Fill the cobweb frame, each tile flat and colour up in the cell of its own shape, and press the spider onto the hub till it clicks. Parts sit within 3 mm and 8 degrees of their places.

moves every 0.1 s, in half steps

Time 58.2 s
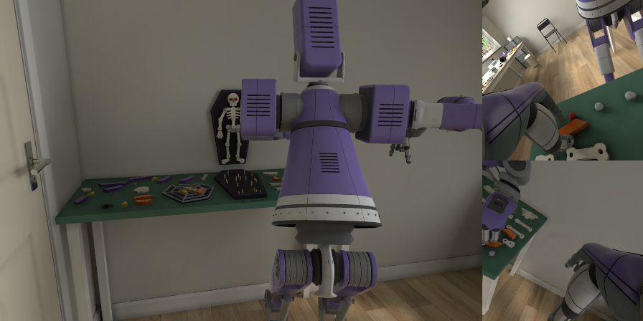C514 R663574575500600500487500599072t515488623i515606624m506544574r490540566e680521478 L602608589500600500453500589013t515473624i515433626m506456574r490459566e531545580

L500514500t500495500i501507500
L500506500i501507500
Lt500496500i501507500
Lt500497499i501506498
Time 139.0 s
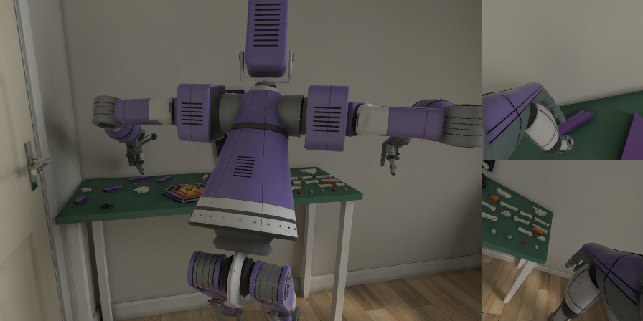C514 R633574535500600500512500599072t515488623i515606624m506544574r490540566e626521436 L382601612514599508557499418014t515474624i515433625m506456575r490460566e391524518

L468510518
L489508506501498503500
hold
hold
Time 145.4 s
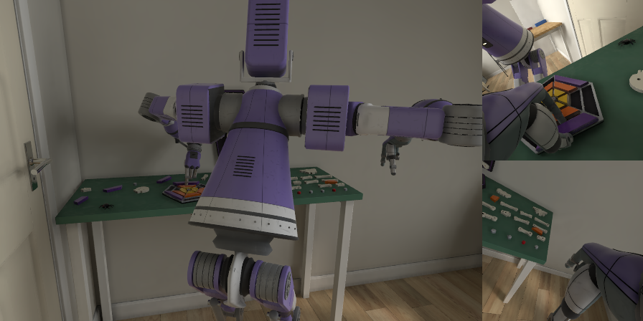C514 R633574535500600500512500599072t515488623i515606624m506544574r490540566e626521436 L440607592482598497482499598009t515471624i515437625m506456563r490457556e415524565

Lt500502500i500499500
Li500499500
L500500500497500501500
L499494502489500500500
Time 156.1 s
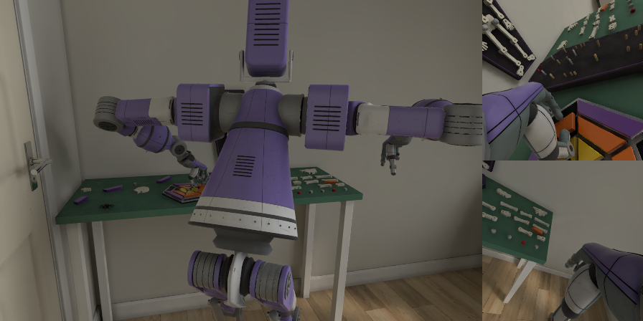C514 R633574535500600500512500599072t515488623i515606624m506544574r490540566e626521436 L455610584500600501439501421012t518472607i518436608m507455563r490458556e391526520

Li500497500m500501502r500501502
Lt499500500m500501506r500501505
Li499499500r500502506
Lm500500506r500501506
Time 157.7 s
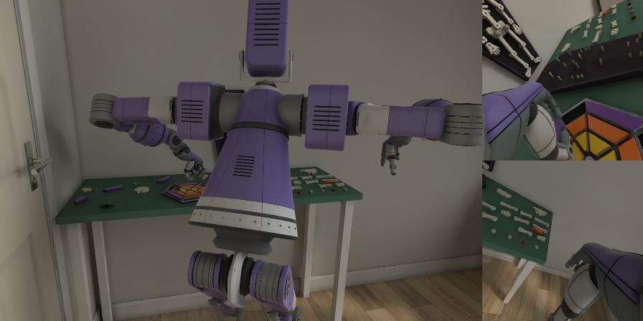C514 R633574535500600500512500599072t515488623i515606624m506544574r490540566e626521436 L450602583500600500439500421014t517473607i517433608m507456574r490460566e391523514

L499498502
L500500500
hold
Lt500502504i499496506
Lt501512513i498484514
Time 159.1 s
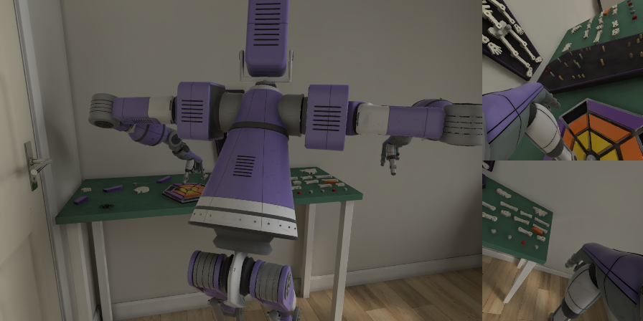C514 R633574535500600500512500599072t515488623i515606624m506544574r490540566e626521436 L449601583500600500440500420066t515508624i515399625m507456574r490460566e391523512

L444488479501466503500t500488500i500513500e500504428
L412492467500448504500t500489500i500512500e505508397
L387496458502436505500t500488500i500512500e516514378
L377498456502430505500t500487500i500513500e525516382
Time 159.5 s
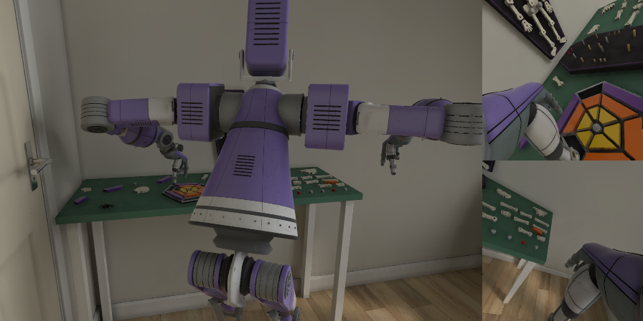C514 R633574535500600500512500599072t515488623i515606624m506544574r490540566e626520436 L432599577497600501471500404042t515493625i515416625m507456574r490460566e392525492

L374500454501428507500t500489500i500512500e533524394
L375500457499428506500t500490500i500511500e532522416
L374502454499426506500t500491500i500505500e523494449
L371500455499426508500t500501500e510462474
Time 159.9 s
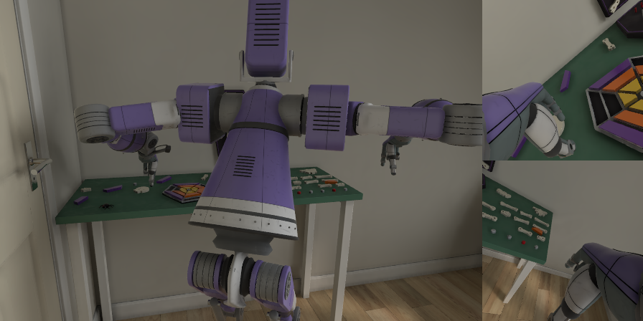C514 R633574535500600500512500599072t515488623i515606624m506544574r490540566e626521436 L405599567494600498524500403021t515479625i515429625m507456574r490460566e398527474

L373500456497428507500t501496499i501508499m500500499r500500499e504468491
L372500458495428506500t500497500i500502500m500501500r500500501e499476497
L370500457495426506500t500494499i500504499r500499500e494482508
L372500458495428506500t499500500i500497500r500500501
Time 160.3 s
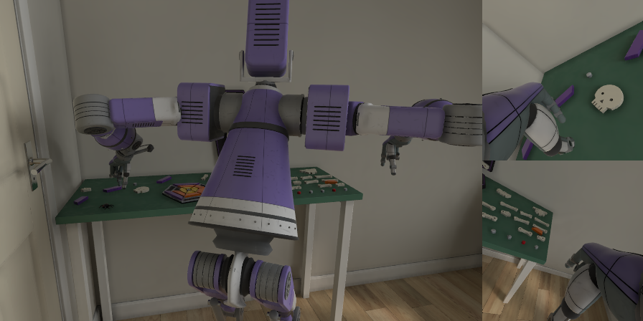C514 R633574535500600500512500599072t515488623i515606624m506544574r490540566e626521436 L378599556492599491571499429016t515476624i515433625m507457574r490460566e399521474

L374502458495428506500t499500500
L372504458494428504500t500501501
L389508465494438504500
L408512471495448502500e486520542
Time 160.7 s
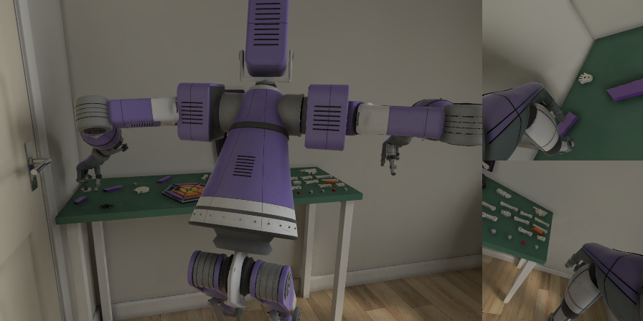C514 R633574535500600500512500599072t515488623i515606624m506544574r490540566e626521436 L352600547496599485596500473017t515476625i516431625m507457574r490460566e396523480

L442512483497468503500
L473508492499486502500
L494504499499496502500
L499502502
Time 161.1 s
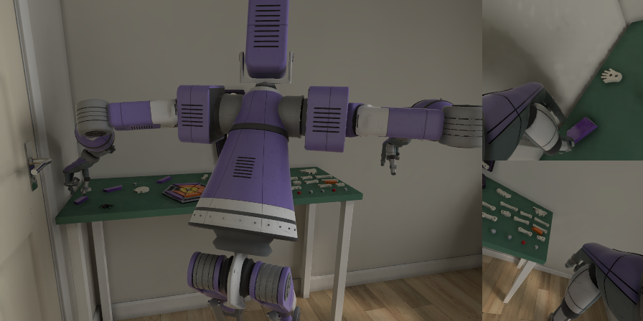C514 R633574535500600500512500599072t515488623i515606624m506544574r490540566e625522436 L344602544498598483599500488017t515476625i516431625m507457574r490460566e395525484

hold
hold
L502508505
L503516508
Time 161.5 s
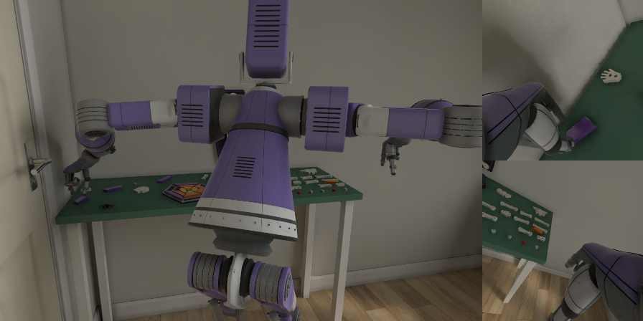C514 R633574535500600500512500599072t515488623i515606624m506544574r490540566e626522436 L344603544498598483599500488017t515476625i516431625m507457574r490460566e394525484

L500524509
L500528504
L501526503500498500500
L501520503t500495499i499501500
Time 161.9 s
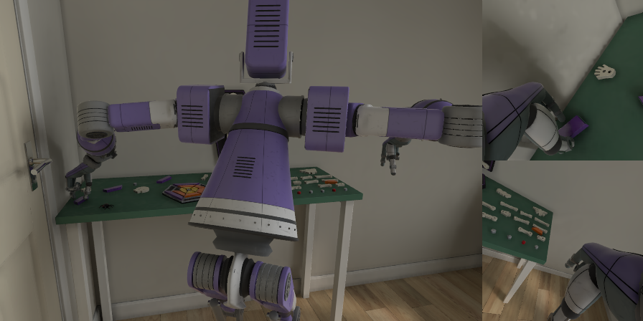C514 R633574535500600500512500599072t515488623i515606624m506544574r490540566e626522436 L344608546498598483599500489017t515476625i516431625m507457574r490460566e394527487

L500512500t500493499i499503500
L500506500t500494500
Lt500496500i500504500
Lt500501500i501500500
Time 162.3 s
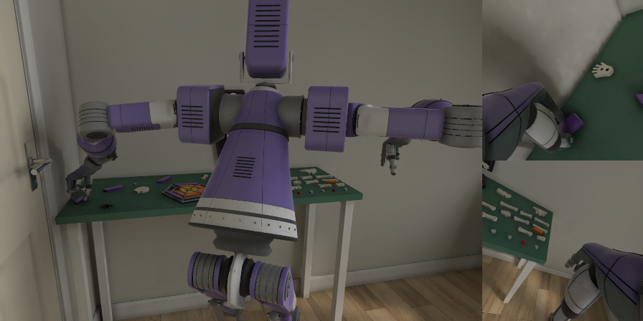C514 R633574535500600500512500599072t515488623i515606624m506544574r490540566e626522436 L344610546498598483599500489010t515470625i515433625m507457574r490460566e393528488

Lt501496499i501505499m500499499r500500499
Lt501490497i501510497m500500497r500500497
L501492498t502486496i502513497m500500497
L501482498i502512497m500500497r500500497
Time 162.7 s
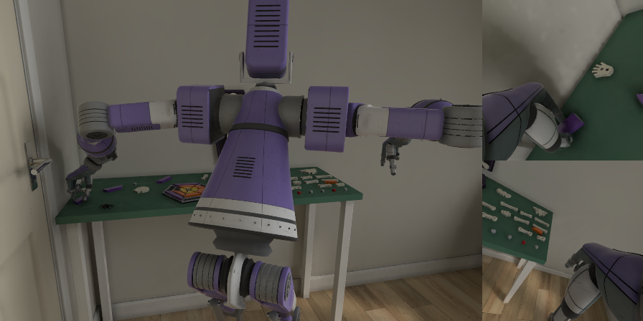C514 R633574535500600500512500599072t515488623i515606624m506544574r490540566e626522436 L344610546498598483599500489009t515469624i515434625m507457572r490460564e393527488

L498470499t501487496i502513497m500500497r500500497
L499464502m500500497r500500497
L500476500m500500497r500500497
L500492500m500500497r500500497
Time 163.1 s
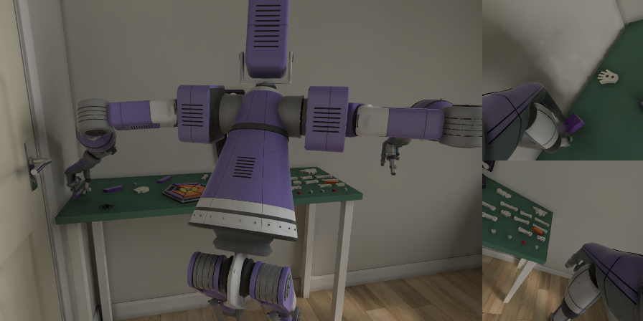C514 R633574535500600500512500599072t515488623i515606624m506544574r490540566e626522436 L344603546498598483599500489008t515469624i516435625m507457568r490460560e394525486

hold
Lm500500497r500499498
L502494501500502500500
L505470502500508500500e505494485
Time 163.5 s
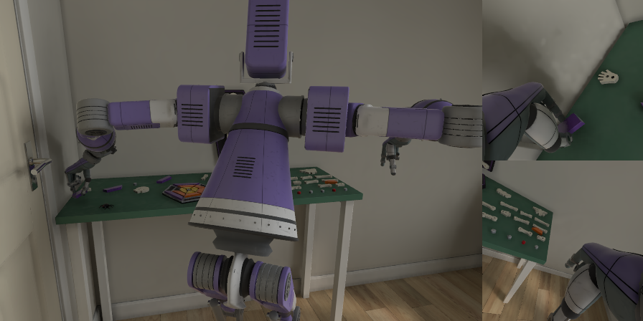C514 R633574535500600500512500599072t515488623i515606624m506544574r490540566e626522436 L344603546498598483599500488008t515469624i516435625m507456564r490459557e394525486

L514446504500518500500m500499499r500499499e509486471
L531448510501538498500e514476458
L548466515500558500500e519474449
L560484518500574500500t502488496m500499499r500499499e521478448
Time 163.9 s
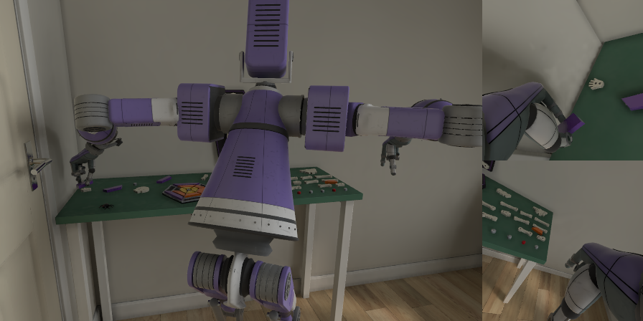C514 R633574535500600500512500599072t515488623i515606624m506544574r490540566e626521436 L349594547495598483595500468009t515468624i516434625m507456563r490458557e397521478

L563494520500580500500e521476459
L565502521501582498500e518468469
L567500522501586498500e515456482
L563500520501584498500
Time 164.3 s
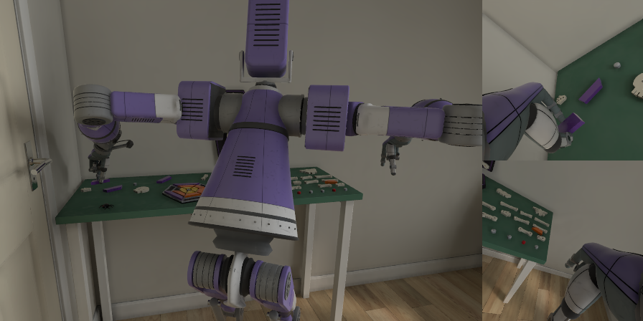C514 R633574535500600500512500599072t515488623i515606624m506544574r490540566e626521436 L364593553485598490555500416009t516469624i516435625m507455562r490457556e401514471

L561502521501580498500
L547502517501560498500
L533502510501540498500e497436549
L525502507501532498500e498456539
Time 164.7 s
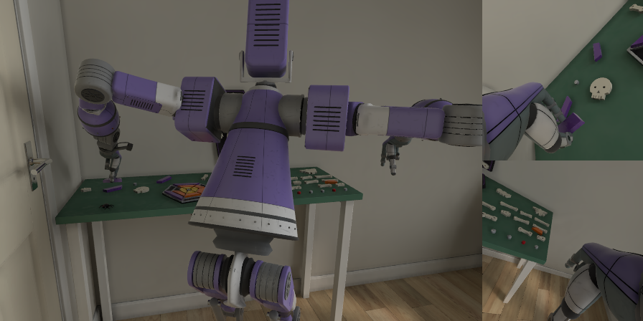C514 R633574535500600500512500599072t515488623i515606624m506544574r490540566e626521436 L374593557483598498512500401009t516469624i516435625m507455562r490457556e401498478

L521500507500530500500
L520500509500530500500
L531500510501540498500
L548500515501560498500e498598455
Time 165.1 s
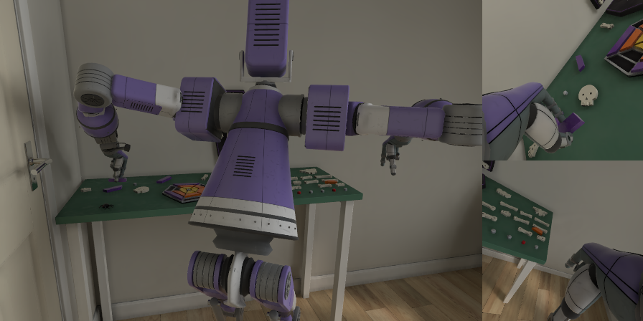C514 R633574535500600500512500599072t515488623i515606624m506544574r490540566e626521436 L379593559483599502488500401009t516469624i516435625m507455562r490457556e400505475

L559500520500578500500e494592480
L563500522500584500500e488576508
L563500522500584500500
L563500522500586500500
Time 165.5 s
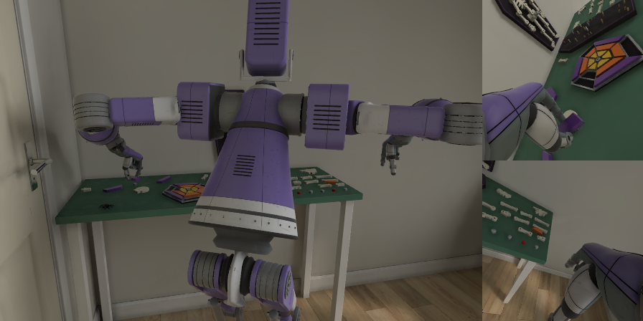C514 R633574535500600500512500599072t515488623i515606624m506544574r490540566e626520436 L392593563487599512435501424009t516469624i516435625m507455562r490457556e398522474

L562500524500586500500
L560502523498584499500
L560502523498582499500
L562500524500584500500
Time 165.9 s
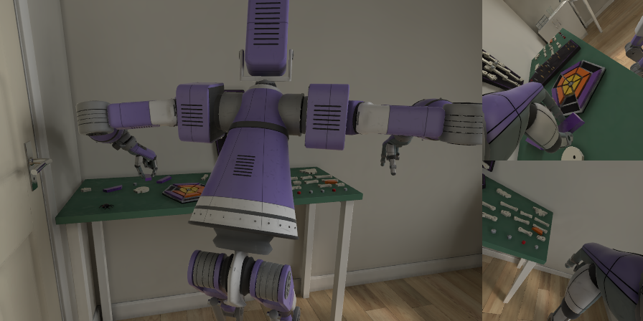C514 R633574535500600500512500599072t515488623i515606624m506544574r490540566e626520436 L406593569497599516403501476009t516469624i516435625m507455562r490457556e393526489

L562500524500584500500
L562500524500584500500
L562500524498584499500e496500601
L560500523498582499500e504500603
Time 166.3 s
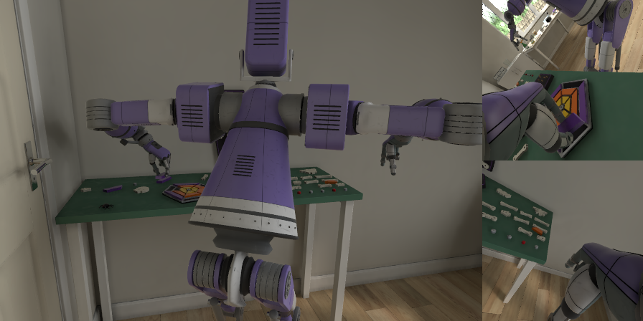C514 R633574535500600500512500599072t515488623i515606624m506544574r490540566e626520436 L418593573506599516405501530009t516469624i516435625m507455562r490457556e391526509

L563500526500582500500
L563498526500582500500
L563500526500584500500
L561502525499582502500
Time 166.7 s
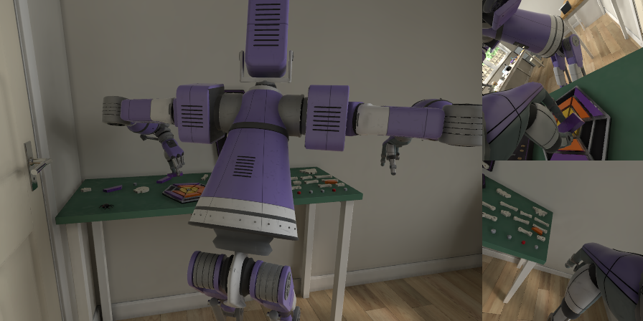C514 R633574535500600500512500599072t515488623i515606624m506544574r490540566e626521436 L433593579515599508446501584009t516469624i516435625m507455562r490457556e394525532

L564500524499582502500
L565498525500582500500t500488497e551492600
L565500525500582500500e557488592
L565502527500582500500e565488589
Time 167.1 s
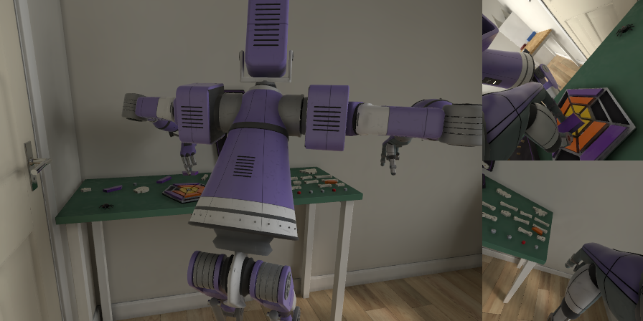C514 R633574535500600500512500599072t515488623i515606624m506544574r490540566e626521436 L447593584516599498505501600009t516469624i516435625m507455562r490457556e405523554

L562510524500578500500e568494579
L555520523500572500500e566498567
L545530516500560500500
L530536511500538500500
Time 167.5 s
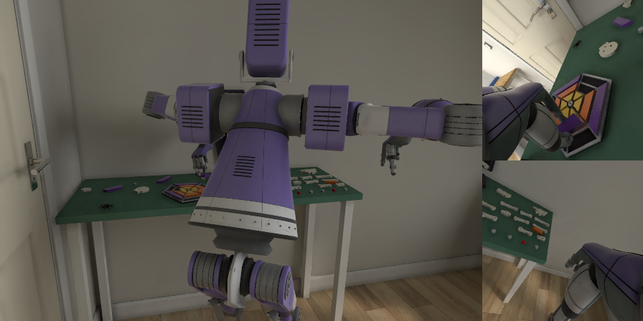C514 R633574535500600500512500599072t515488623i515606624m506544574r490540566e626521436 L457596588513599490551502586009t515469624i516435625m507455562r490457556e419523569

L515534507502518501500
L504528502
L500518500
hold
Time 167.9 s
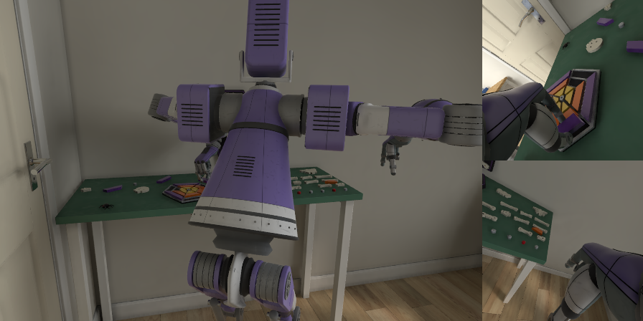C514 R633574535500600500512500599072t515488623i515606624m506544574r490540566e626521436 L460603589512599489562502578009t515469624i516435625m507455562r490457556e422525571

hold
hold
L501508498
L501518498497500501500
L500522500
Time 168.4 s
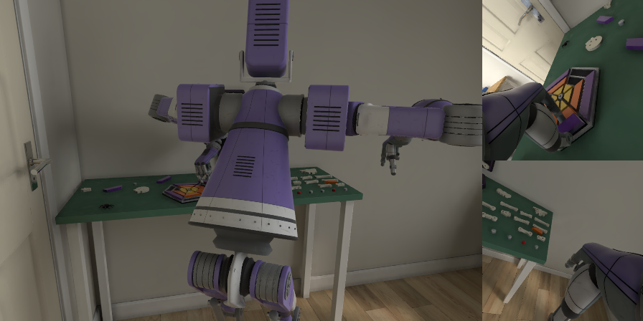C514 R633574535500600500512500599072t515488623i515606624m506544574r490540566e626521436 L460605589511599488562502579009t515469624i516435625m507455562r490457556e423526572

L500518500t501491498i501510497
L502510501t500497499i500503499
Lt500501500i500499500
L502496501496500505500t500501500i500499500
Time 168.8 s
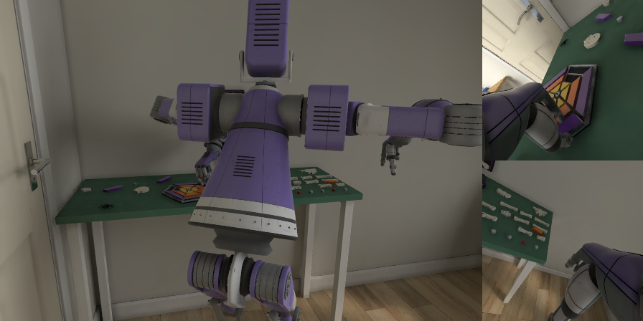C514 R633574535500600500512500599072t515488623i515606624m506544574r490540566e626521436 L461607589511599488562503579011t515470624i515434625m507455562r490457556e424527572

L500490500490500508500t500501500i500498500
L496492494490500507500t500501500
L491496485
L488498483t500502500i500501500m500501505r500501504
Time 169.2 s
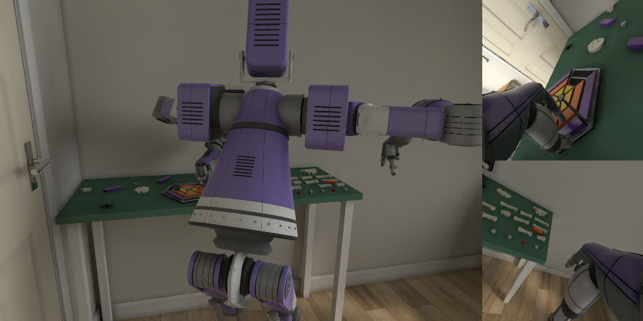C514 R633574535500600500512500599072t515488623i515606624m506544574r490540566e626521436 L460606588507598483562509578013t515471624i515432625m507455562r490457556e425528573

L489498486t500502500i500501500m500501506r500501505
L497492492t500502500m500500506r500502506
L502486495m499499504r500501505e496486498
L513478491t500501500m499499503r500501504
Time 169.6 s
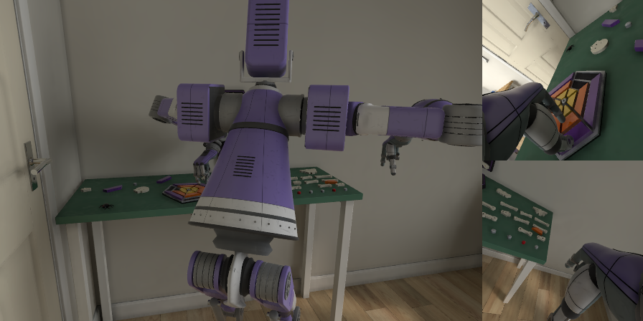C514 R633574535500600500512500599072t515488623i515606624m506544574r490540566e626521436 L459604585507598483561509578015t515474624i515433625m507455569r490459563e423526572

L520476485m500500502r500500503
L514484489m500500502
Lm500500502r500500501
hold
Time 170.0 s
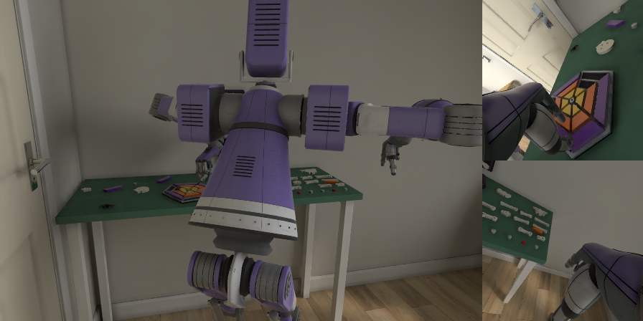C514 R633574535500600500512500599072t515488623i515606624m506544574r490540566e626521436 L461601583507598483562509578015t515474624i515433625m506455572r490460566e423525572

Lm500500501
L500500500500498500500t500502500i500498500m500501501
L499496502502494501500
L497492503502484501500m500501501
L492488503502462501500
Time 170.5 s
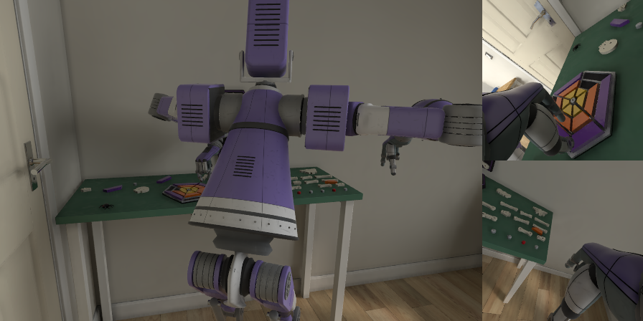C514 R633574535500600500512500599072t515488623i515606624m506544574r490540566e626521436 L461600584508598484557509582017t515476624i515431625m506456574r490460566e422525571

L485486504502442501500m500500501
L482482505503430503500
L481478507503422503500e456490461
L481476507503418503500
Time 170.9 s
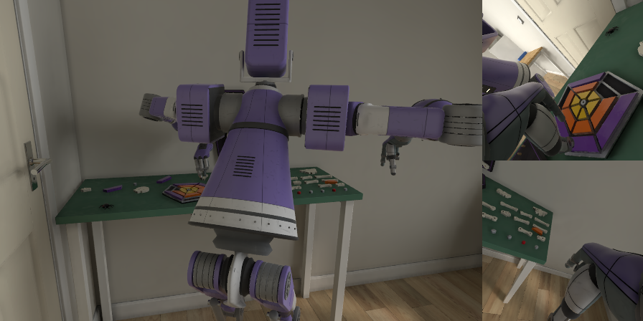C514 R633574535500600500512500599072t515488623i515606624m506544574r490540566e626521436 L458596585512599491512508599017t515476624i515431625m506456574r490460566e414524564

L482476505503418503500
L482478505501418503500
L483478508500420504500
L483476508500420504500
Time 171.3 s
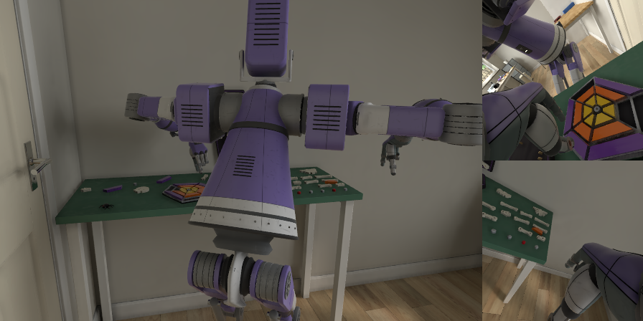C514 R633574535500600500512500599072t515488623i515606624m506544574r490540566e626520436 L454591587512599500452506587017t515476624i515431625m506456574r490460566e404523552

L484476506500420504500
L482476505498418504500
L483476508498418504500
L483478508497420503500
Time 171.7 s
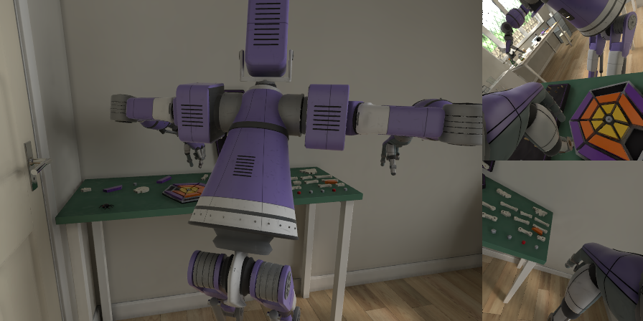C514 R633574535500600500512500599072t515488623i515606624m506544574r490540566e626520436 L450586588507600505411504545017t515476624i515431625m506456574r490460566e396523537

L483478508497420503500e477512426
Re500510500 L483476508497420503500e480516427
L483476508497418503500e486512430
L485476509496418500500e489504436
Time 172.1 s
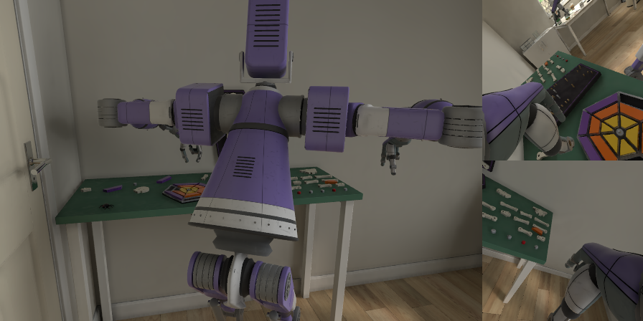C514 R633573534500600500512500599072t515488623i515606624m506544574r490540566e626522436 L447581590501600505401502487017t515476624i515431625m506456574r490460566e392526522

L485478509496418500500e491502441
L483478508496418500500e494500451
L483478508496420498500
L485478509496426498500
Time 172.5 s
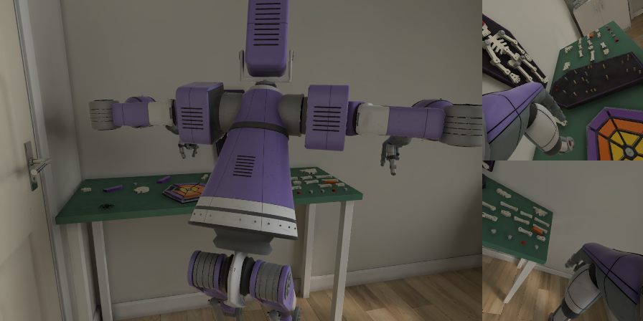C514 R633574535500600500512500599072t515488623i515606624m506544574r490540566e626521436 L443577592499600502422501438017t515476624i515431625m506456574r490460566e391525511

L488482508496436498500
L490488507498456499500
L494492504498474499500
hold
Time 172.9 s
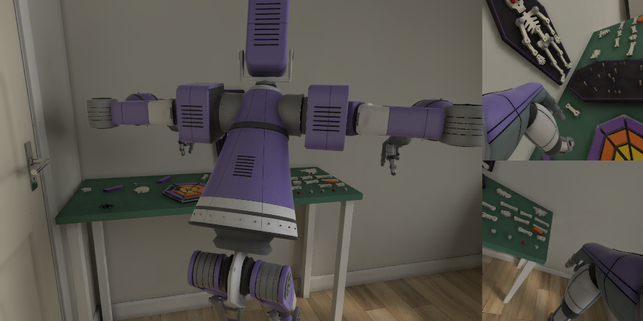C514 R633574535500600500512500599072t515488623i515606624m506544574r490540566e626521436 L441573593500600500453500412017t515476624i515431625m506456574r490460566e390524508

hold
hold
hold
B500499500
B501496500
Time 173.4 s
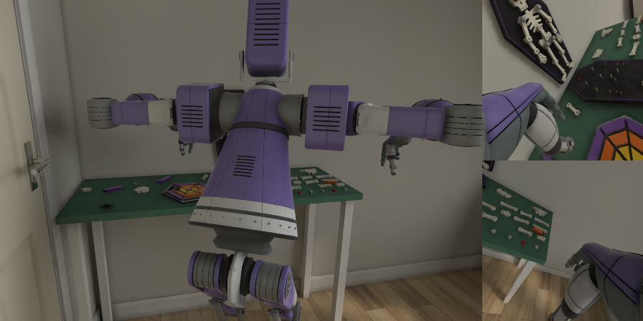C514 R633574535500600500512500599072t515488623i515606624m506544574r490540566e626521436 L441573593500600500454500411017t515476624i515431625m506456574r490460566e391524508

B501489500
B502482500
B502475500
B503470500
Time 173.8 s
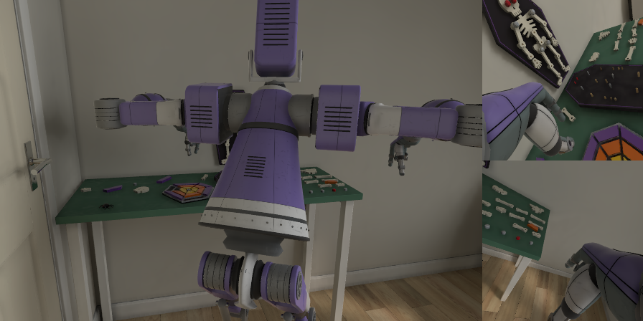C514 R641574533500600500512500599072t515488623i515606624m506544574r490540566e633521435 L449573591500600500454500411017t515476624i515431625m506456574r490460566e397524507

B503468499
B503467499
B503469500
B503472500
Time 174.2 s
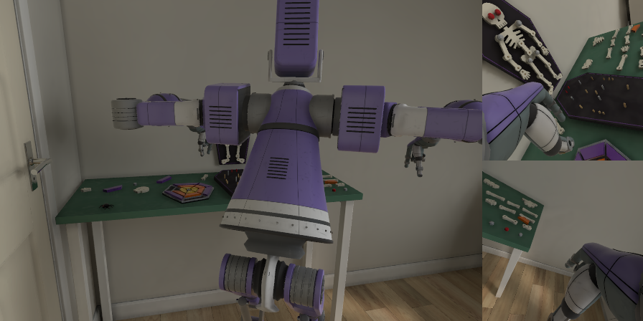C514 R655574530500600500512500599072t515488623i515606624m506544574r490540566e646521432 L463573589500600500454500411017t515476624i515431625m506456574r490460566e411524505

B503476500
B502483500
B501491500
hold
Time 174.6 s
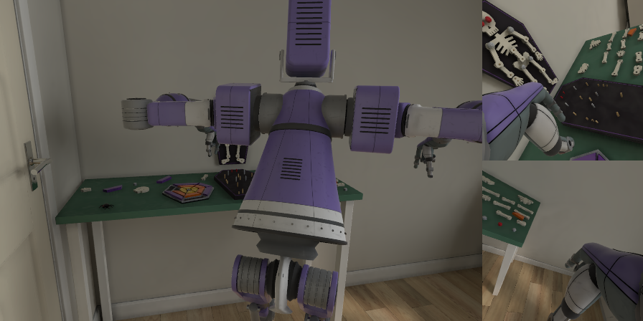C514 R662574529500600500512500599072t515488623i515606624m506544574r490540566e654521431 L470573588500600500454500411017t515476624i515431625m506456574r490460566e419524503

hold
hold
hold
hold
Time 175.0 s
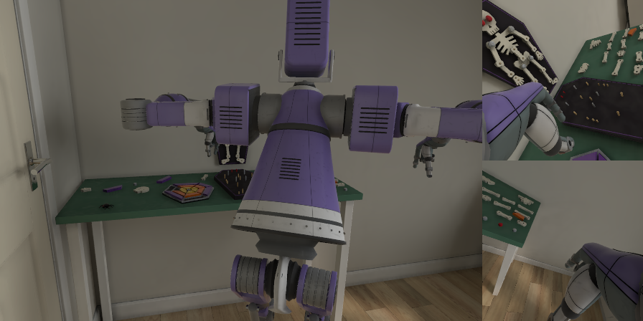C514 R661574529500600500512500599072t515488623i515606624m506544574r490540566e654521431 L469573588500600500454500411017t515476624i515431625m506456574r490460566e418524503

Li499499500
Lt500507502i499491502
Lt500520502i499478502
Lt500530500i500470499
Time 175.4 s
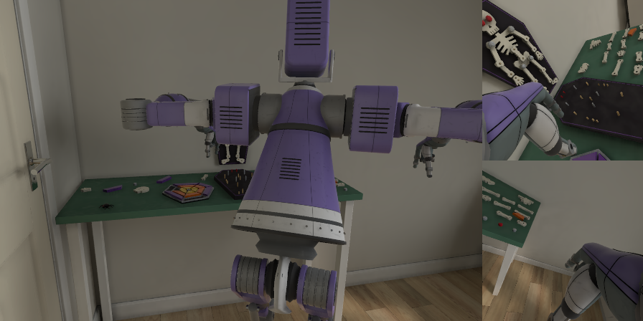C514 R661574529500600500512500599072t515488623i515606624m506544574r490540566e654521431 L469573588500600500454500411040t515490627i514413628m506456574r490460566e419524503

Lt500528497i501475496
hold
hold
hold
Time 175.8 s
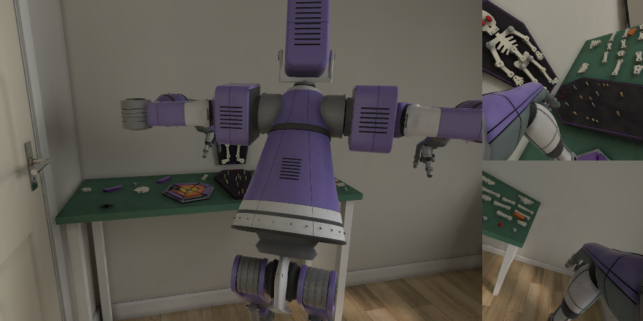C514 R661574529500600500512500599072t515488623i515606624m506544574r490540566e654521431 L469573588500600500454500411072t515512623i515394624m506456574r490460566e419524503

hold
L513504501t501496501i500505501
L529508504500498500500t501490502i500510502
L565516512500494500500t500486501i500512501
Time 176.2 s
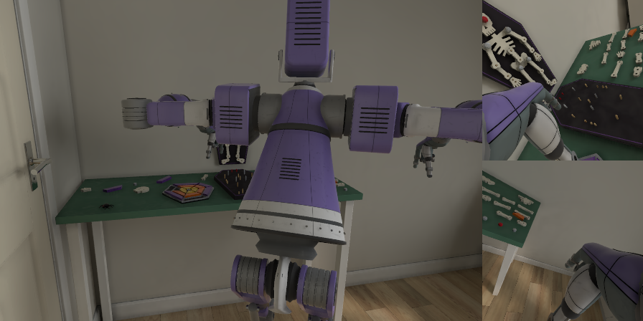C514 R661574529500600500512500599072t515488623i515606624m506544574r490540566e654521431 L473574588500600500455500411061t515505625i515402625m506456574r490460566e419524505

L598526516500490500500t500488498i500513495
L624532521500488500500t500490493i500512490
L637534522500488500500t500490487i501512484
L640534521500488500500t500490485i501510488
